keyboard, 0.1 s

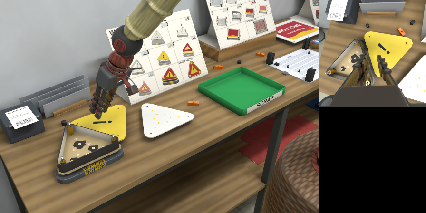R -194 582 868, -38 90 19, 64 11 77, 25. Base. Camera 709, -1 55 83, 100 1 0

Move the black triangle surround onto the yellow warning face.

> a6 s7 k1 q3 l5
